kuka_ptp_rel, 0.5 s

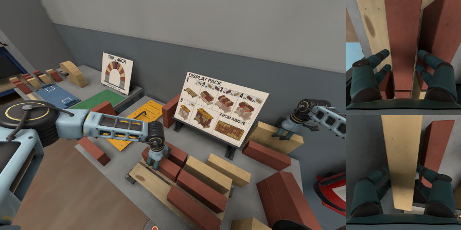R joints 76 73 -91 57 -89 66 21, 481 -627 190, 14 -10 -99, -79 59 -17, 45, tips 19 -30 131, 19 31 131, -19 31 131, -19 -31 131. L joints 93 22 -115 108 -95 66 49, 383 40 161, 0 0 -100, 80 -60 0, 56, tips 19 36 130, 19 -36 131, -19 -36 131, -19 36 131. Torso joints 698. Base. Camera 135 -8 720, 70 -5 -71, -7 -100 0

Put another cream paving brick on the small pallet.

R: PTP_REL {A1 6.05, A2 15.37, A3 3.44, A4 23.31, A5 -5.25, A6 9.15, A7 8.09}
R: GRIP(29.1)
R: SET_thumb({thumb_x 0.0, thumb_y 9.0, thumb_z -4.9})
R: SET_index({index_x 0.0, index_y -12.8, index_z -9.7})
R: SET_middle({middle_x 0.0, middle_y -11.9, middle_z -9.7})
R: SET_ring({ring_x 0.0, ring_y 12.3, ring_z -9.1})
L: PTP_REL {A1 4.39, A2 14.67, A3 -0.38, A4 5.71, A5 1.87, A6 1.92, A7 -9.56}
L: GRIP(62.7)
L: SET_thumb({thumb_x 0.0, thumb_y -0.2, thumb_z 1.0})
